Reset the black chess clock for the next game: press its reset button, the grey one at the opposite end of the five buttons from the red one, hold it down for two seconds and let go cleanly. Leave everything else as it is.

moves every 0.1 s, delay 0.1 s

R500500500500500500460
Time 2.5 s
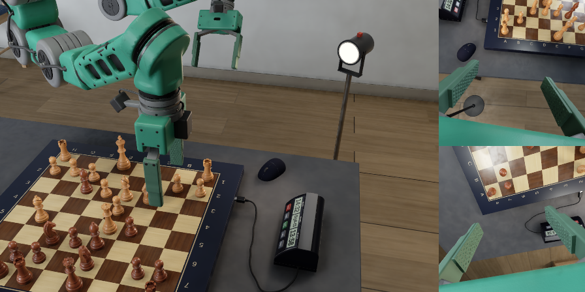C535 R480626407500600500522500598104e425599475 L498635541487578439407510534104e424614616

R506503503498493498460
R514508508495482495460
R523515513490470492500
R531521517486459490460
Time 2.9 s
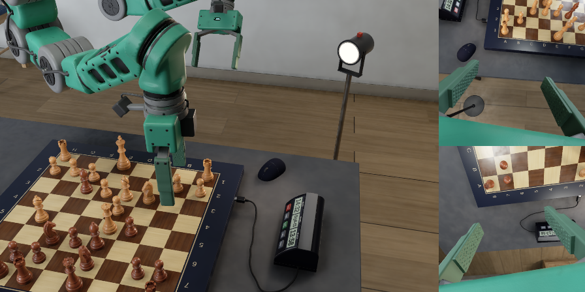C535 R484628409505600495504505600099e424602476 L498635541487578439407510534104e424614616

R535526518482454491460e486535524 Le500499500
R535527517479453493460
R533528517477454495460
R533529516476454497460
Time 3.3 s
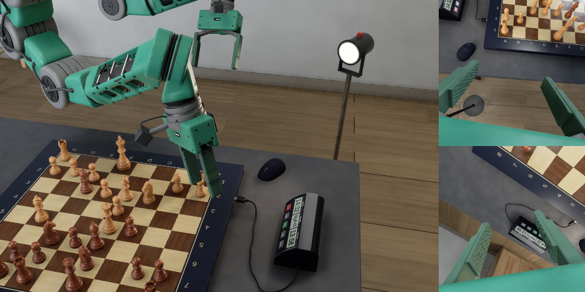C535 R501640417528593476438536569059e417620488 L498635541486578439407510534104e424614616

R532530515474456500460
R531531513472458502460
R530533512471460504460
R529535511470462505500
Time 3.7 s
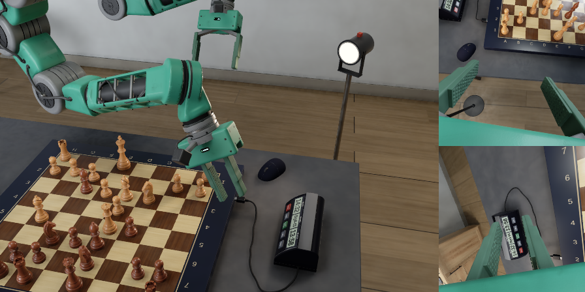C535 R512652422542584466413548512028e411625494 L498635541487578439407510534104e424614616

R528535508470465506500
R527537506471468506500
R525536503473473506500
R521533500477479505500e500503500
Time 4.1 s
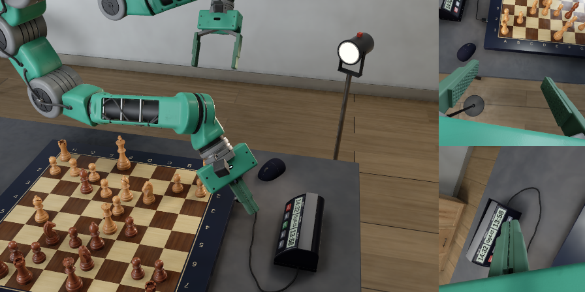C535 R525669426555571456421529446000e407631497 L498635541487578439407511534104e424614616

R516528498483485504500
R512523496488490502500
R507514496493495501500
hold
